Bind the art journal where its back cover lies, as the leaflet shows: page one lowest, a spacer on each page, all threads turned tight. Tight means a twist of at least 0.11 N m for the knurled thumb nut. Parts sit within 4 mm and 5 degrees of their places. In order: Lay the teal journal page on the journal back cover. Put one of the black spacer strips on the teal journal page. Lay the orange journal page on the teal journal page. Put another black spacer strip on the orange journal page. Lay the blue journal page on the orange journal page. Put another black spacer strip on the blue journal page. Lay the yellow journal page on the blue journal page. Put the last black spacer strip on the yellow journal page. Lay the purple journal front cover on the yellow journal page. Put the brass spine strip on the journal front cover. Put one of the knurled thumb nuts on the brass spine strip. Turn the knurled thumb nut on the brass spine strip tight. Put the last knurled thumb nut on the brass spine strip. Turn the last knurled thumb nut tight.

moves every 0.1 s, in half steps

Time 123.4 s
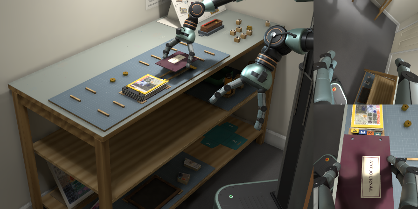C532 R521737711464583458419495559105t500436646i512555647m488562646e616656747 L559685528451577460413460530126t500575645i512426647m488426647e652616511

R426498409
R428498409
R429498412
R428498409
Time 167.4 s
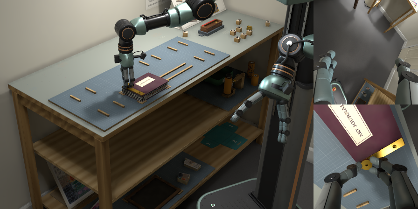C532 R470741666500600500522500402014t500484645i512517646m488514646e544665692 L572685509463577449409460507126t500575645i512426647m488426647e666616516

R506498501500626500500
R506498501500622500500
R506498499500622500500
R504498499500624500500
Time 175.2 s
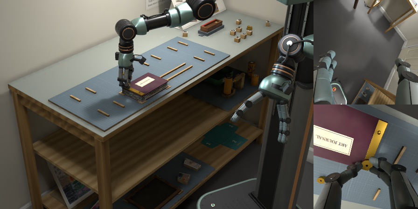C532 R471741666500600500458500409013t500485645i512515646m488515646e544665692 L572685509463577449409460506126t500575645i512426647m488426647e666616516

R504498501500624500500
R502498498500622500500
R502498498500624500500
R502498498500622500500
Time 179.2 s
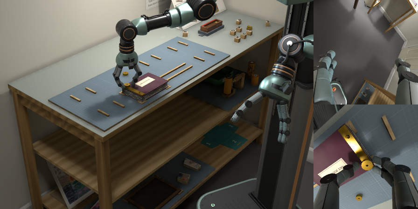C532 R471741665500600500409500458029t500477646i512522647m488522646e545665692 L572685509463577449409460506126t500575645i512426647m488426647e666616516

R499498504500382500500
R499498504498382500500
R500498502498384500500
R498498502500384500500
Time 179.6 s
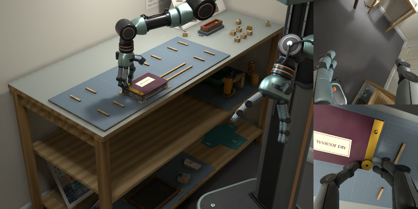C532 R471741666500600500471500404029t500477646i512522647m488522646e544665692 L572685509463577449409460506126t500575645i512426647m488426647e666616516

R498498502500382500500
R500498502500384500500
R500498502500384500500
R500500500500384502500
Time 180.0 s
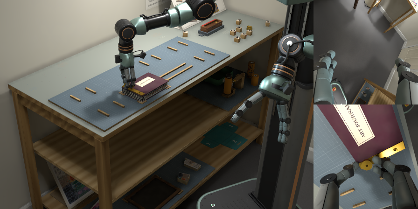C532 R471740666500600500550500413029t500477646i512522647m488522646e544665692 L572685509463577449409460506126t500575645i512426647m488426647e666616516

R500498500500382502500
R500498500500382500500
R500498500500382500500
R500500498500382500500
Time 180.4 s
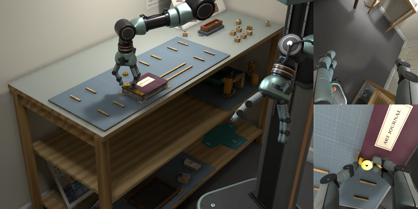C532 R470740665500600500597500477029t500477646i512522647m488522646e544665691 L572685509463577449409460506126t500575645i512426647m488426647e666616516

R502500498500390500500
R502498500500426500500
hold
hold
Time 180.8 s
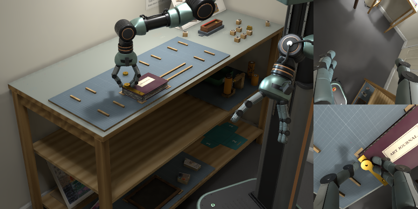C532 R470741665500600500598500520029t500477646i512522647m488522646e544665691 L572685509463577449409460506126t500575645i512426647m488426647e666616516

hold
R500498500500502500500t500504500i500496500m500497500
R500498500500504500500t500511500i500489500m500489500
R500498500498508500500t500506498i500496499m500497499
R502498502498514500500t500502500i500498500m500499500
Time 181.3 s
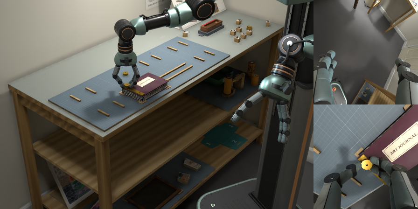C532 R470740665500600500599500516018t500482645i512518647m488518646e543665691 L572685509463577449409460506126t500575645i512426647m488426647e666616516

R502498502500528500500t500506498i500495498m500497499
R501498504500548500500t500515495i500488496m500489497
R502498502500578500500t500521491i500484494m500484495
R501498504500606500500t500516493i500487495m500489496
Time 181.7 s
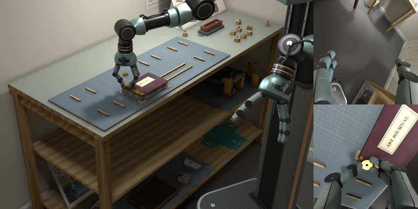C532 R470740665500600500597500474014t500485645i512515646m488515646e544665691 L572685509463577449409460506126t500575645i512426647m488426647e666616516

R503498505500620500500t500516493
R504498503500624500500t500517492i500486495m500489496
R504498503500624500500t500519491i500484494m500487495
R504498503500622500500t500521489i500483493m500485494
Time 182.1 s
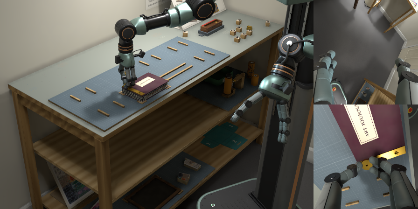C532 R470741666500600500543500410013t500485645i512515646m488515646e544665692 L572685509463577449409460507126t500575645i512426647m488426647e666616516

R504498503500624500500t500522489i500483493
R504498501500624500500
R504498501500624500500
R504498501500624500500
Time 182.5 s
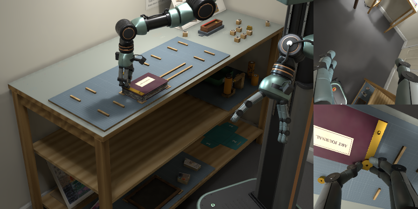C532 R471741666500600500458500409013t500485645i512515646m488515646e544665692 L572685509463577449409460507126t500575645i512426647m488426647e666616516

R504498499500622500500
R502498498500622500500
R502498498500622500500
R502498498500624500500
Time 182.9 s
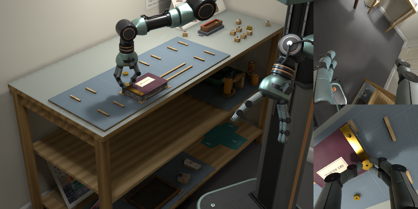C532 R471741665500600500404500473013t500485645i512515646m488515646e545665692 L572685509463577449409460506126t500575645i512426647m488426647e666616516

R502498498500624500500
R500498498498624500500
R500498500500624500500
R500498500500622500500
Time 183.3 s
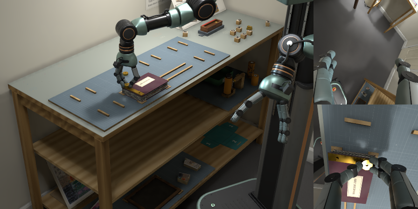C532 R471741665500600500417500556013t500485645i512515646m488515646e545665691 L572685509463577449409460506126t500575645i512426647m488426647e666616516

R500498500500602500500
R500498500500586500500
R500498500500572500500
R502498500500570500500
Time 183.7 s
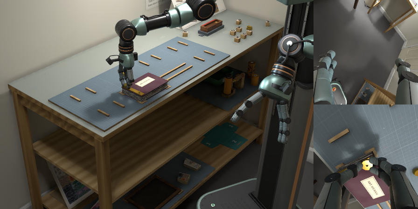C532 R471741665500600500463500593013t500485645i512515646m488515646e544665691 L572685509463577449409460506126t500575645i512426647m488426647e666616516

R502498502500570500500
R502498502500568500500
R502498502500554500500
R502498502500536500500m500484493
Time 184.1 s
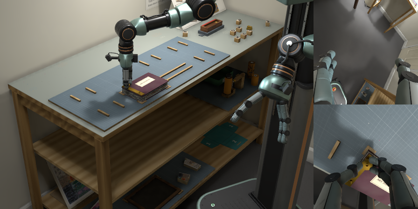C532 R471741665500600500504500600013t500485645i512515646m488515646e544665691 L572685509463577449409460506126t500575645i512426647m488426647e666616516

R502498502500528500500
R502498500500524500500
R502498500500524500500
R502498500500524500500
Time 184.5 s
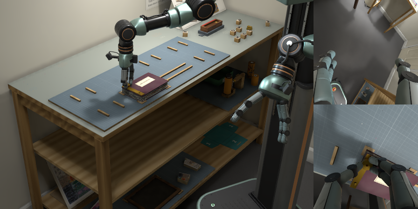C532 R471741665500600500521500598013t500485645i512514646m488515646e544665691 L572685509463577449409460506126t500575645i512426647m488426647e666616516

R502498502498524500500
R504498503498524500500
R502498502500492500500
hold
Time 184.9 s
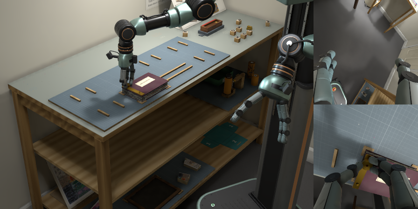C532 R470741665500600500524500597013t500485645i512514646m488515646e544665691 L572685509463577449409460506126t500575645i512426647m488426647e666616516

hold
hold
hold
R502498502500506500500
R502498500500512500500
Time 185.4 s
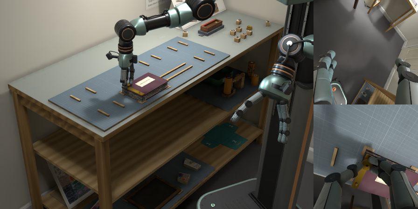C532 R470741665500600500525500597013t500485645i512514646m488515646e544665691 L572685509463577449409460506126t500575645i512426647m488426647e666616516

R502498500500514500500
R502498502500514500500
R502498502500514500500
R502498502500514500500
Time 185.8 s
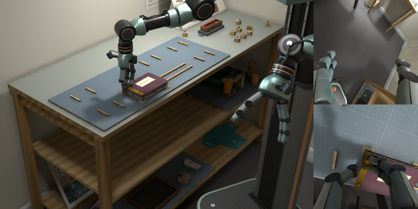C532 R470741665500600500534500594013t500485645i512514646m488516646e544665691 L572685509463577449409460506126t500575645i512426647m488426647e666616516

R502498502500498500500
R502498502500494500500
hold
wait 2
Rt500518492i500487495m500485494
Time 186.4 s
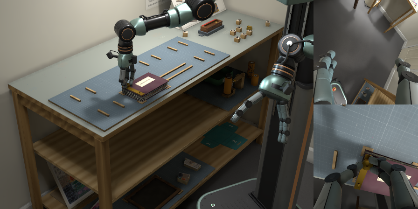C532 R470741665500600501533499595013t500485645i512514646m488516646e543665691 L572685509463577449409460506126t500575645i512426647m488426647e666616516

Rt500508497i500494498m500493498
Rt500499500i500501500m500501500
Rt500498500i500502500m500502500
R502498500t500497500i500503500m500503500
Rt500497500i500504500m500503500
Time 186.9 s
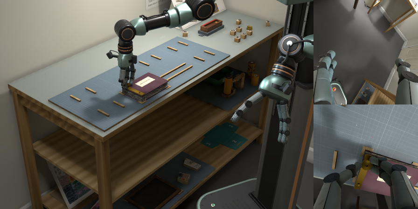C532 R470741665500600501533499594018t500482645i512516646m488518646e543665691 L572685509463577449409460507126t500575645i512426647m488426647e666616516

Rt500489500i500512500m500511500
Ri500513500
R502498502i500510500m500506500
Ri500503500
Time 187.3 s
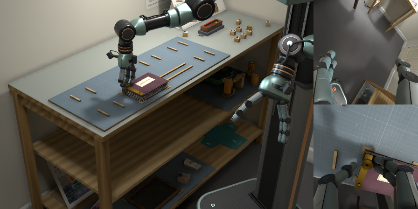C532 R471741665500600500533499594038t500472645i512528646m488528646e544665690 L572685509463577449409460506126t500575645i512426647m488426647e666616516

hold
R500496502
R502492502
R502476502
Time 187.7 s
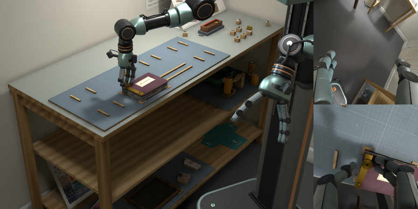C532 R471740665500600501533499594039t500472645i512528646m488527646e544665691 L572685509463577449409460506126t500575645i512426647m488426647e666616516

R501462504500496502500
R500462512498484512500
R503476523497468524500
R505490537499448538500
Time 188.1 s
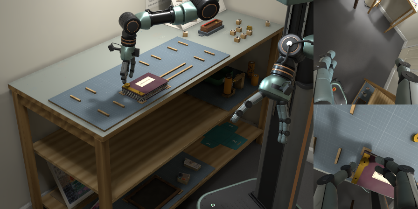C532 R470733667489599499518503598039t500471645i512528646m488527646e549667696 L572685509463577449409460506126t500575645i512426647m488426647e666616516

R504498547505432551500
R503502553517424555500
R502502557527418552500
R498500556539418542500
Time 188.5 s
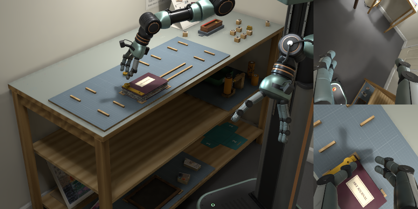C532 R470733678456590497465486593039t500471645i512528646m488527646e566668710 L572685509462577449409460507126t500575645i512426647m488426647e666616516

R496500560548416533500
R496500560554416517500
R496500562559414500500
R494498560553418483500
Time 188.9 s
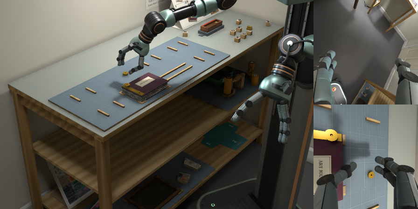C532 R469734690450587501423455546039t500471645i512528646m488527646e569664720 L572685509463577449409460506126t500575645i512426647m488426647e666616516

R492498561549416468500
R490498559538416455500
R490500555530416446500
R492510547515424448500
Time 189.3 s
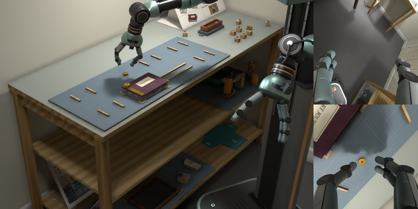C532 R468734702479598502403480485039t500471645i512528646m488527646e556660725 L572685509463577449409460507126t500575645i512426647m488426647e666616516

R492522541507434452500
R496526528501454466500
R500520514498474482500
R503512506499490492500
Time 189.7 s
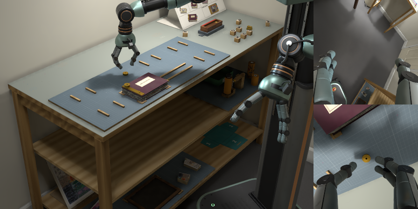C532 R467739707500600499409499458039t500471645i512528646m488527646e543658720 L572685509463577449409460507126t500575645i512426647m488426647e666616516

R504504503500496498500
hold
hold
R500512502502510500500
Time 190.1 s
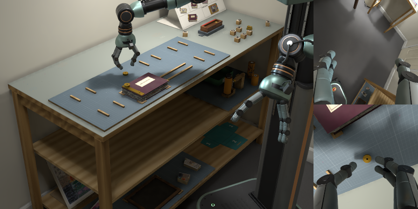C532 R467740707500600500410500457039t500471645i512528646m488527646e542658719 L572685509463577449409460507126t500575645i512426647m488426647e666616516

R498528502502518500500
R500538500500516500500
R500538500500510502500
R502530502
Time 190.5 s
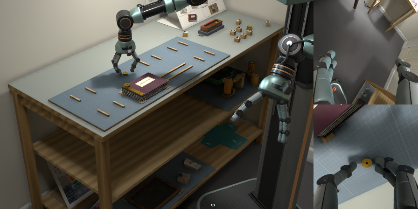C532 R467748707500600500406500467039t500471645i512528646m488527646e540658715 L572685509463577449409460506126t500575645i512426647m488426647e666616516

R502518502
R502508500
R502502500
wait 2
Rt500508500i500492500m500493500
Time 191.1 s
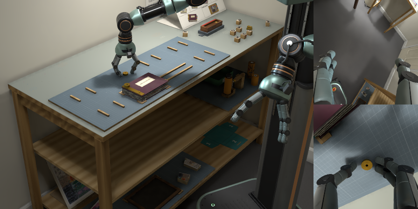C532 R467749707500600500406500467039t500471645i512528646m488527646e540659713 L572685509463577449409460507126t500575645i512426647m488426647e666616516

Rt500511500i500489500m500489500
Rt500511500i500489500m500489500
Rt500511500i500489500m500489500
Rt500504499i500497499m500498499
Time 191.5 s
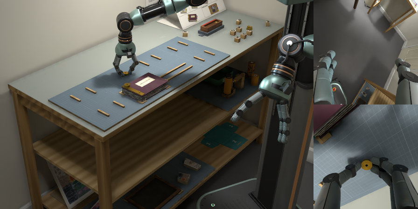C532 R467749707500600500406500467018t500482645i512517647m488517646e540659714 L572685509463577449409460506126t500575645i512426647m488426647e666616516

Rt500508497i500494498m500496498
Rt500512494i500492496m500493496
Rt500511495m500492497
R502494498500496500500t500511496i500490497m500491498
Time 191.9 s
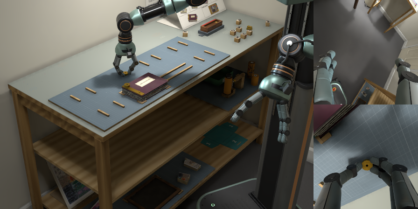C532 R467749707500600500406500467014t500485644i512516646m488516645e540659714 L572685509463577449409460506126t500575645i512426647m488426647e666616516

R503484496500492500500
R506462489500478500500
R509434477500458500500
R513418463500438500500
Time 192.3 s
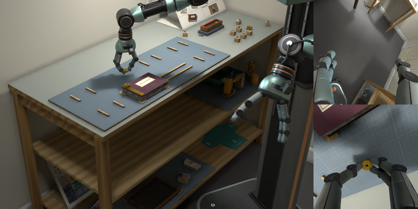C532 R468742704499600500412500452014t500484645i512516646m488515646e543659717 L572685509463577449409460506126t500575645i512426647m488426647e666616516

R518420454500424498500
R519442450500416498500
R517468446500412498500
R517490448500412500500
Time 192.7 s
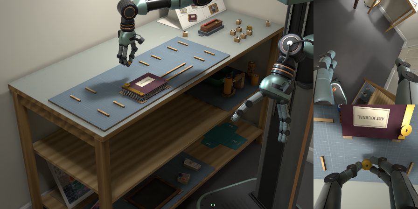C532 R471730694500600501452501412014t500484645i512516646m488515646e546660717 L572685509463577449409460506126t500575645i512426647m488426647e666616516

R517496446498412500500
R519498448498412498500
R519498448500412498500
R519498448500412500500
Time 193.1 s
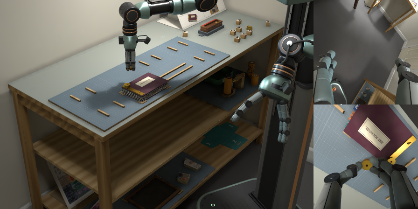C532 R474730683500600500512500401014t500484645i512516646m488515646e548664710 L572685509463577449409460506126t500575645i512426647m488426647e666616516

R519500448500412500500
R519500448500412500500
R517498448500412500500
R517498448498410500500
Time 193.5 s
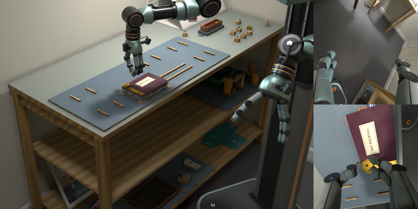C532 R478730672500600501568500427014t500484645i512516646m488515646e551667701 L572685509463577449409460506126t500575645i512426647m488426647e666616516

R517498448498412500500
R519498448500410500500
R519498448500412500500
R519498452500416500500
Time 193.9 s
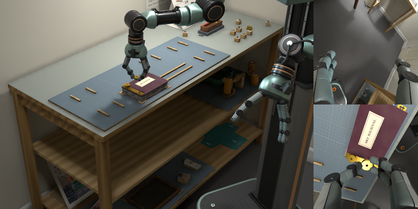C532 R481730661500600500598500481014t500484645i512516646m488515646e554668692 L572685509463577449409460506126t500575645i512426647m488426647e666616516

R516498460500428500500
R510498471500446500500
R506500483500468500500
R505500493498484500500
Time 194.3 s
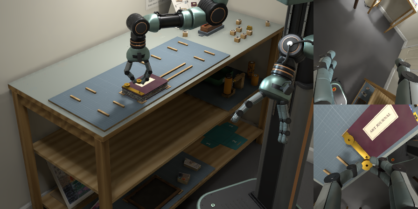C532 R483730654500600501598500520014t500484645i512516646m488515646e556669686 L572685509463577449409460506126t500575645i512426647m488426647e666616516

hold
hold
hold
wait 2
R499498504
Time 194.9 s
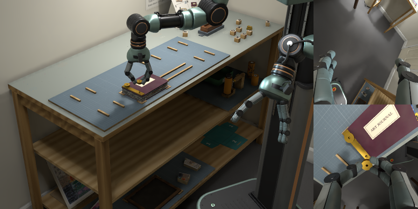C532 R483730654500600500597500523014t500484645i512516646m488515646e556669686 L572685509463577449409460506126t500575645i512426647m488426647e666616516

hold
hold
hold
R502510502500500502500
R504522503
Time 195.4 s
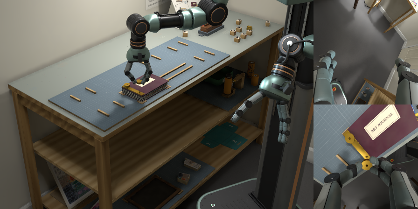C532 R483731654500600500597500523014t500484645i512516646m488515646e556669686 L572685509463577449409460506126t500575645i512426647m488426647e666616516

R506532503
R502530502
R502524502
R500516502
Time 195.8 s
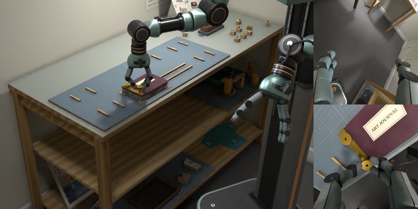C532 R484737654500600500597500523014t500484645i512516646m488515646e556669686 L572685509463577449409460506126t500575645i512426647m488426647e666616516

R502512502
R502506502
R502506502
R500506502
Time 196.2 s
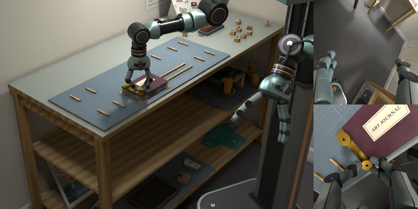C532 R484739654500600500597500523014t500484645i512516646m488515646e556669686 L572685509463577449409460506126t500575645i512426647m488426647e666616516

R500504500
R502502502m500491496
R502500502
hold
hold
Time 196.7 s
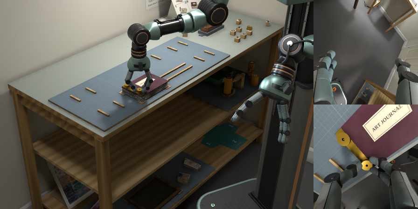C532 R484740654500600500597500523014t500484645i512515646m488515646e556669686 L572685509463577449409460506126t500575645i512426647m488426647e666616516

R502500502500522500500t500517493i500487495m500487495
R502500502500548500500t500520490i500484493m500484493
R502500502500574500500t500521490i500483493m500483493
R502500502500592500500t500521490
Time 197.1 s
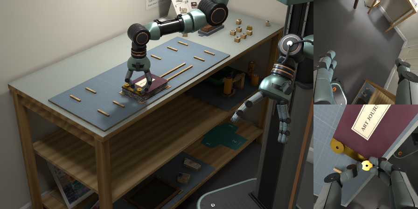C532 R484740654500600500599500485013t500485645i512515646m488515645e556669686 L572685509463577449409460506126t500575645i512426647m488426647e666616516

R502498502500608500500
R502498502500616500500
R502500502500624500500
R502500502500622502500
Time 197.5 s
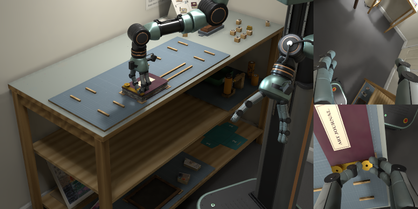C532 R484740654500600501557500418013t500485645i512515646m488514645e556669686 L572685509463577449409460506126t500575645i512426647m488426647e666616516

R504498503500622502500
R504498503498626500500
R504500503498624500500
R502500502500622500500
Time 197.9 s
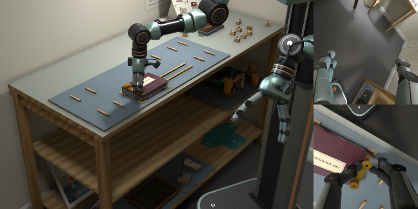C532 R484740654500600500473500404013t500485645i512515646m488514645e556669686 L572685509463577449409460506126t500575645i512426647m488426647e666616516

R502498502500622500500
R502498500500624500500
R502500500500622500500
R502500500500624500500
